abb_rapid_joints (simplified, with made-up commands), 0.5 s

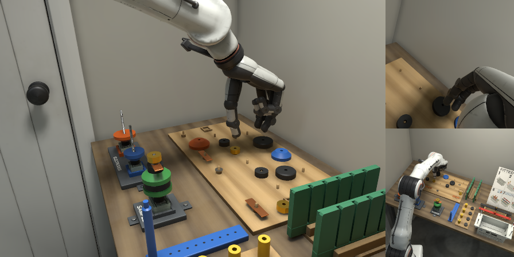R joints 18 31 84 -4 33 -14, 769 -196 929, 0 2 -100, 96 -27 -1, 59, tips 21 26 177, 34 107 178, 9 107 178, -14 57 94, -31 55 85. Torso joints 453. Camera 155 -610 1228, 65 66 -38, 69 -72 -5
MoveAbsJ [17.8,30.6,84.1,-4.3,33.3,-13.5], v10, fine, tool0;
g_MoveTo 59.4;
Set_thumb [21.1,26.0,177.0];
Set_index [33.8,106.8,178.1];
Set_middle [8.5,106.5,178.1];
Set_ring [-14.0,56.9,93.9];
Set_little [-30.6,55.1,84.8];
Set_torso [453.0];

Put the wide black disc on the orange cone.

MoveAbsJ [17.6,38.4,73.2,-11.6,35.7,-4.8], v150, fine, tool0;
g_MoveTo 59.1;
Set_thumb [21.0,26.2,176.9];
Set_index [33.8,107.4,178.1];
Set_middle [8.5,106.4,178.1];
Set_little [-30.4,55.1,85.0];
